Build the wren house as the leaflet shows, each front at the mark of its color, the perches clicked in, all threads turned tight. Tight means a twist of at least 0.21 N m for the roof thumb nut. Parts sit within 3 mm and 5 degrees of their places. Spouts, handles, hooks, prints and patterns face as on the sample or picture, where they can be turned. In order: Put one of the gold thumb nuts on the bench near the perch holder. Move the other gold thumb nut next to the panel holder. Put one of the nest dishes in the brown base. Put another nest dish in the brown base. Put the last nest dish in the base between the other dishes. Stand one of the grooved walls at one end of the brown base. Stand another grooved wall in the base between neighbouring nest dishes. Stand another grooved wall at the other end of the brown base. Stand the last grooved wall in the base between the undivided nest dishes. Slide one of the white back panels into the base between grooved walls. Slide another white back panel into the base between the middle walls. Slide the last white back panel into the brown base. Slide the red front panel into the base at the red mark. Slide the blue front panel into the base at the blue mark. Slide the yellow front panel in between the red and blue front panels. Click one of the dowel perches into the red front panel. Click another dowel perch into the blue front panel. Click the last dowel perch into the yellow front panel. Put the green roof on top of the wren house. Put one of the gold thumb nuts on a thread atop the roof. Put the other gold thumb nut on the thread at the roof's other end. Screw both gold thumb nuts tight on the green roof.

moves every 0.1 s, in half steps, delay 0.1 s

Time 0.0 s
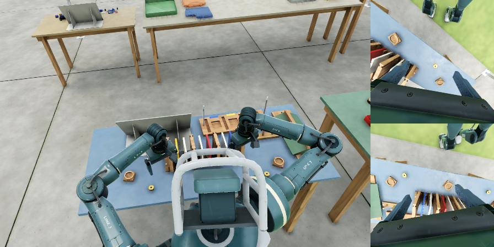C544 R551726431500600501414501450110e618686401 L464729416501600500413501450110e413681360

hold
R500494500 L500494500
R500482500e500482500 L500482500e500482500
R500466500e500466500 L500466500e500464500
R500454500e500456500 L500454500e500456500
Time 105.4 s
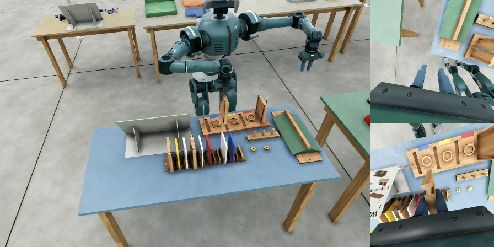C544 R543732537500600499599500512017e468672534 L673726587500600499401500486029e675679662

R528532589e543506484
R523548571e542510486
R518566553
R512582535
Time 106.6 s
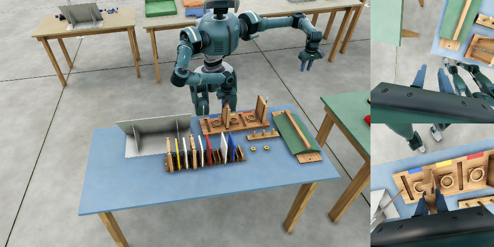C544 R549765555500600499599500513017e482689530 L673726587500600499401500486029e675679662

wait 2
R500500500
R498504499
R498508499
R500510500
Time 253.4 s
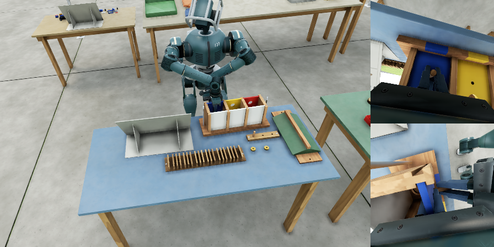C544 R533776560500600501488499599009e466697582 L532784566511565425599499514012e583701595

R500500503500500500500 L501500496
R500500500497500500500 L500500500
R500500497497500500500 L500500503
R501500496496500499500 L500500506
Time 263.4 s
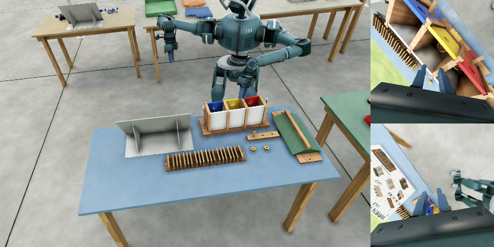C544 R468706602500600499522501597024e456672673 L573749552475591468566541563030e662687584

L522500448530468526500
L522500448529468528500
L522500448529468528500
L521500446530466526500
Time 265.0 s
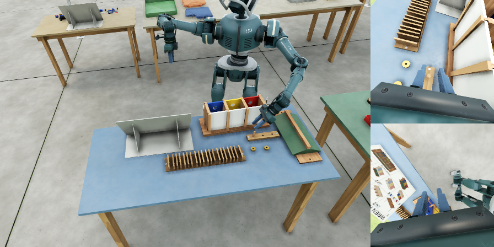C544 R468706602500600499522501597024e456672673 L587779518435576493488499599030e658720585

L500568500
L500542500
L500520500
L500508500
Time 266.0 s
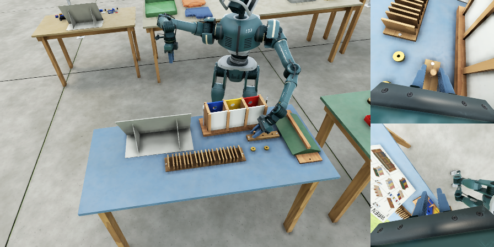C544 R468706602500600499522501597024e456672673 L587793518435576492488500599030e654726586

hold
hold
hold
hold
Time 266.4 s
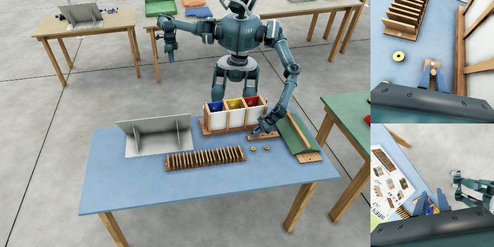C544 R468706602500600499522501597024e456672673 L587793518435576492488500599012e654726586

L500488500
L500470500
L501440498e528460493
L501408498
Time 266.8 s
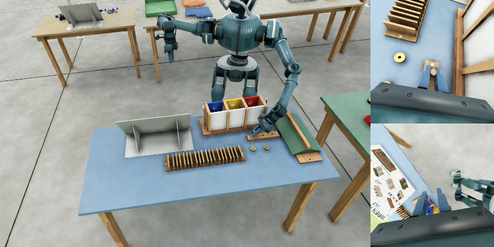C544 R468706602500600499522501597024e456672673 L587789518435576492488500599012e657722585

L500386500
L499384504
L496390507500500500500
L494406513
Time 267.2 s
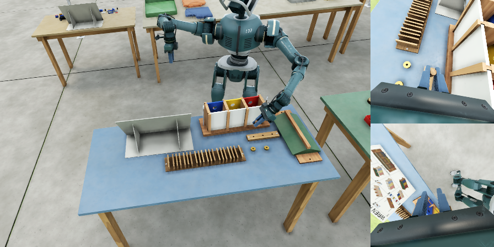C544 R468706602500600499522501597024e456672673 L586764518435576492488500599012e665709585

L491428522494508492500
L489448530484520478500
L483468541477528469500
L480486549472530465500
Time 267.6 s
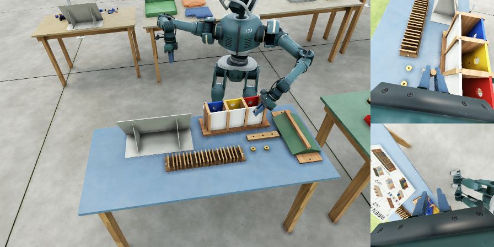C544 R468706602500600499522501597024e456672673 L584750524443582492498509600012e666699584

L479498554472530465500
L479502554474530466500
L478504555475532465500e477458496
L479502554475530465500
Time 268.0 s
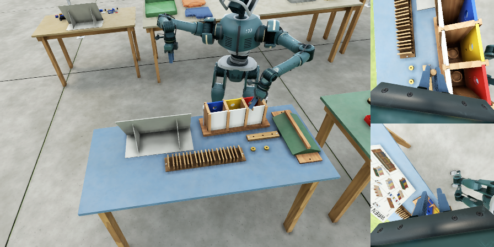C544 R468706602500600499522501597024e456672673 L580749536464592484526526593012e663691584

L477500554474530466500
L478500552474530466500
L478500552474530466500
L477500554475530465500
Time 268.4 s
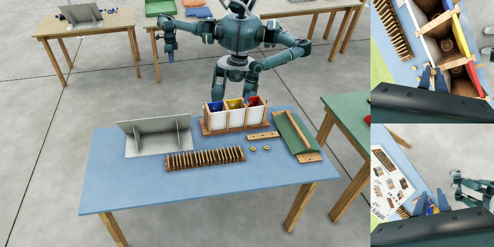C544 R468706602500600499522501597024e456672673 L575749548484594471554533578012e654683582

L477498554475530465500
L476496551474530466500
R508504497500500500497 L476496551474530466500
R525512490500498500500 L475498553474530466500
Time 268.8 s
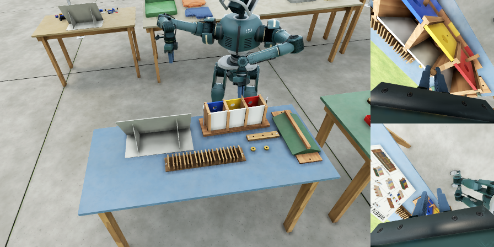C544 R468706602500600499523501597024e456672672 L570749560500589454578529556012e640676582

R551524481500494500500 L475498553472530465500
R577534470500490500500 L475496550475530465500
R594544463500488500500 L475502547475530465500e408480526
R602548459500488500500 L477516544474530466500
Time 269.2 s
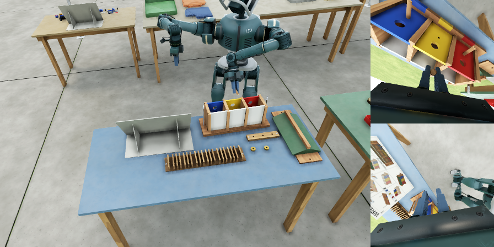C544 R481712596500600499517501598021e458670665 L564749571510576436594514531012e620672587

R601548461498490499500e529484437 L482536535478524473500
R604548461500490497500e535484433 L486556528488516484500
R604546461501488498500 L490570518495506493500
R602546459500488500500 L494580510498502499500e467570498
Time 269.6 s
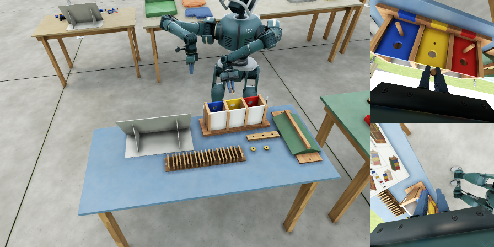C544 R504722588500600500509500600021e466667649 L561758578511565425599500515012e605678590

R602548459498490499500 L498574506e488576489
R602548459498490499500 L500554503e495552493
R602546459498488499500 L500532500500500500500e497530497
R599544460498488499500 L500516500e505522494
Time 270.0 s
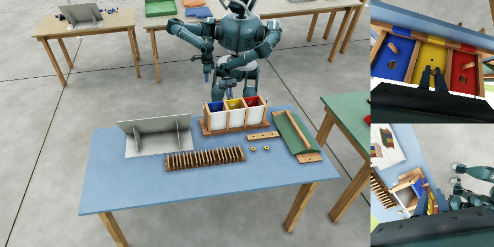C544 R526733579500600500501500600021e479668632 L560772579511564424599500515012e603690589

R602546459498488499500 L500506500e508516494
R602548459500488500500
R597550463500490500500
R590552464498490499500
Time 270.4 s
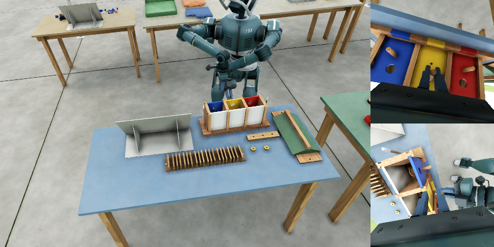C544 R549743570500600500492500600021e497674618 L560773579511564424599500515012e604692588

R573568471498490499500
R543588482
R516600490
R503596497
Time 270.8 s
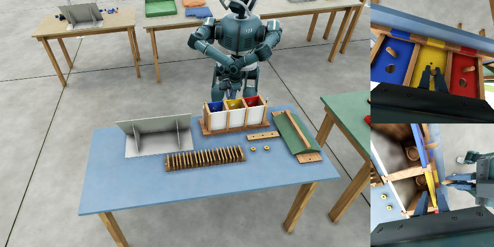C544 R562760565500600500487500599021e508685611 L560773579511564424599500515012e604692588

R498580499
R498554499
R500530500
R499514502
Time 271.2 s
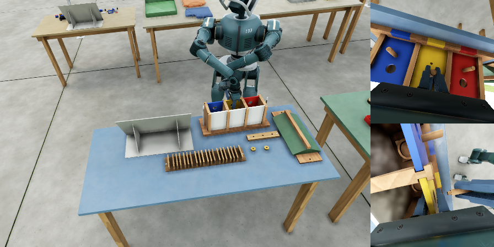C544 R562775565500600500487500599021e510692609 L560773579511564424599500515012e604692588

R499504502500500500479
hold
R500500500
hold
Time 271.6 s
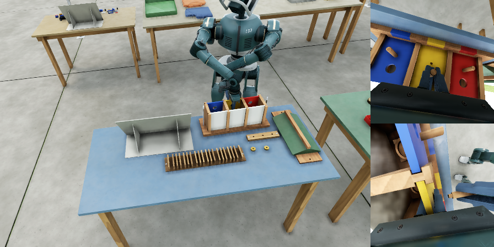C544 R562776565500600500487500599009e510693609 L560773579511564424599500515012e604692588

hold
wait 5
L501516496
L501532490
L500542484e505540494
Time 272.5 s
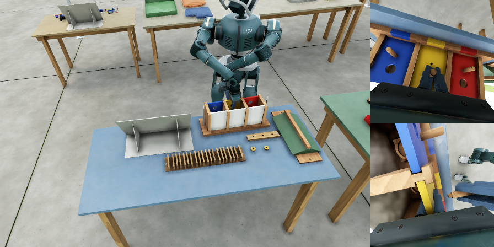C544 R562776565500600500487500599009e510693609 L560776578511564424599500515012e604694588

L500542482e515548492
L504530480e514530493
L504516480e508512497
L502506486e504502498
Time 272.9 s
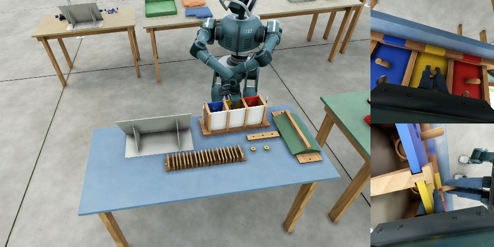C544 R562776565500600500487500599009e510693609 L561783574511564424599500515012e606701587

L501502493e504502498
hold
hold
hold
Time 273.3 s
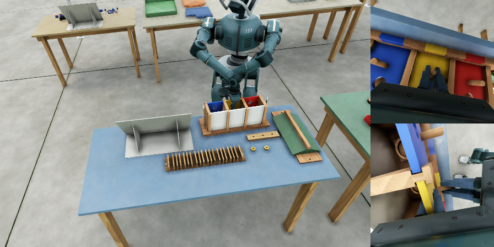C544 R562776565500600500487500599009e510693609 L561783573511564424599500515012e607701587

hold
L500500497
L501500493
L501500490
L501500490
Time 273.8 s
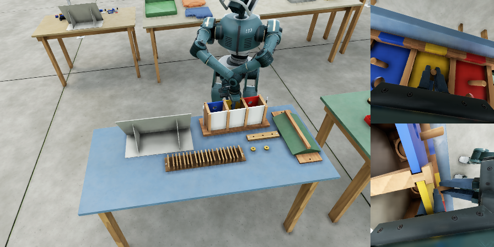C544 R562776565500600500487500599009e510693609 L561783571511564424599500515012e607701586

L502500491
L501500493
hold
L500500497
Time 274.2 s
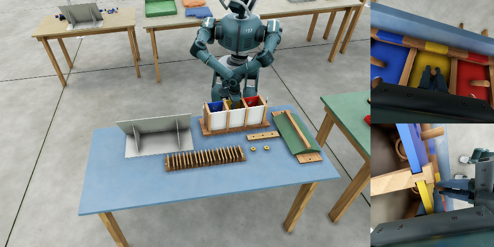C544 R562776564500600500487501599009e510693609 L561783570511564424599500515012e608701586

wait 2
R499500504503500500500 L501500496
R499500507504500501500 L501500493
R501500508507500501500 L502500491
R501500511 L503500487
R499500513507500501500 L503500484
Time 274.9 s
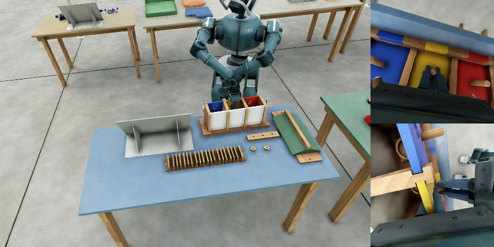C544 R562776564501600500487500599009e510693609 L561783570511565424599500514012e608701586

R498500517510500501500
R500500518511500502500 L503500481
R498502520513500503500 L506500478498498499500
R499502523514500502500 L506500476
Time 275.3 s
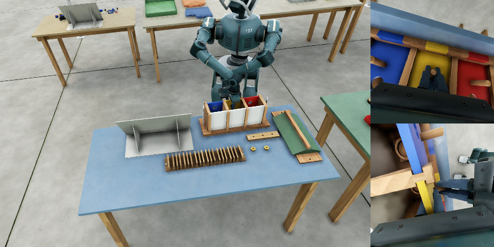C544 R562776565501600501487499599009e510693609 L561783570511565425599500514012e608700586

R497502524516500503500 L505502473
R499502526
hold
R499502523513500503500 L506502476
R498502520511500502500 L504502480
R500502516509500502500 L505502483
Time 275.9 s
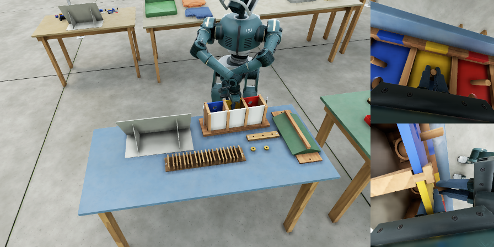C544 R562776565501600502487498599009e510693609 L561783570511565425599500514012e608700586

R501502514506500502500 L505502486
R501502511504500501500 L502502489
R501502508503500500500 L502500491
R500500506500500500500 L502500494
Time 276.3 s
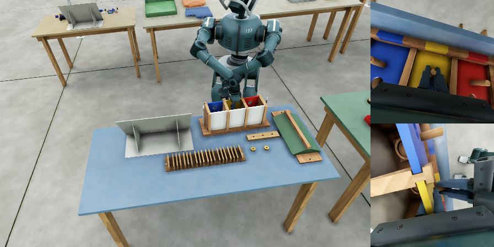C544 R562776565501600501487500599009e510693609 L561783570511565425599500515012e608701586

R502500501500500500500 L501500498
R501502498498500499500 L500500500
R501502496496500499500 L500500503
L499500504
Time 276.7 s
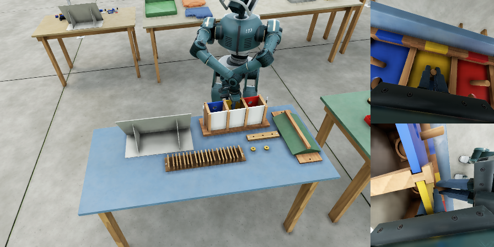C544 R562776565501600499487501599009e509693609 L561783570512564424599500515012e608701586

hold
hold
R500500497500500500500 L499500502
R498500499500500500515 L499500502502500501514
R500500500
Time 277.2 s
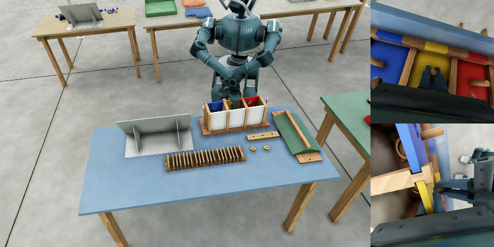C544 R562776564501600500487500599009e509693609 L561783570512564424599500515012e608701586

hold
hold
R500496500
R500480500
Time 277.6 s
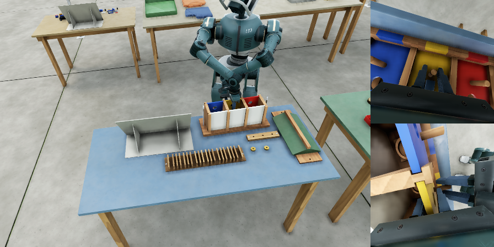C544 R562776565501600499487501599024e509692609 L561783570511565425599500515026e608701586

R499456502
R493426502
R485404505
R470404513
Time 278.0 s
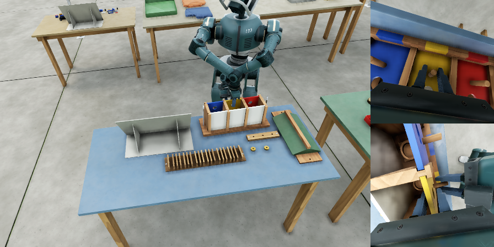C544 R561764565501600499487501599024e506684612 L561783570511565425599500515026e608701586

R452416519
R432436526
R416450532e428462549 L499498502
R401460540 L499484513
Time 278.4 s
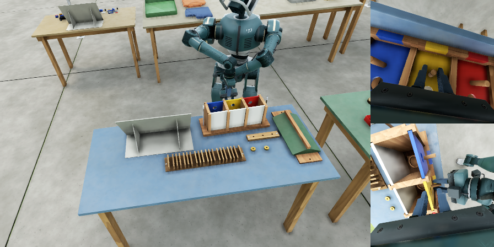C544 R549747570501600499487502599024e492674620 L561783570511565425599500515026e608701586

R391468542 L497466527
R389472544 L494438537
R385472546502500501500 L494410540
R388474545 L499394523
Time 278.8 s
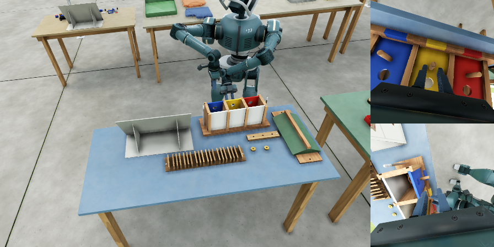C544 R525740579501600498487502599024e473672636 L560773576511565425599500515026e608693586

R387472544 L507390504501500498518
R387472544 L523408486506500500500
R388472543e454510585 L544432472510500501500
R389472544e463512582 L570462457517500502500
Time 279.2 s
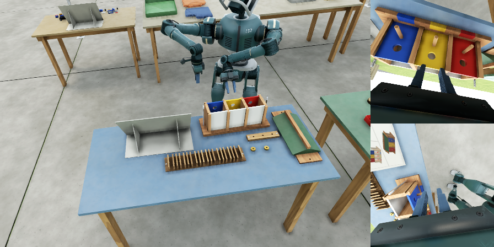C544 R500734589501600498487502599024e460674656 L563752577511567427599500514042e619678585

R391472542e469518574 L587488446524500503500
R396474539502500501500 L598500440526500504500
R409478534 L601504440526500504500
R432484526 L602504438527500503500
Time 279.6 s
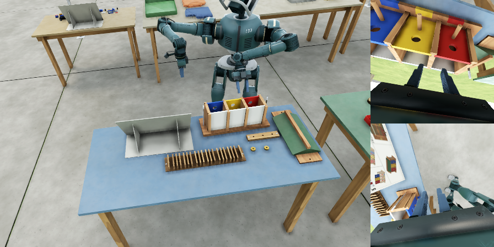C544 R477728598502600499486501599024e454679672 L583749565508579439599500514044e650676583

R456488517 L604504437527500503500
R478494507 L605504438527500503500
R492498501 L604504439527500503500
L602504438527500503500
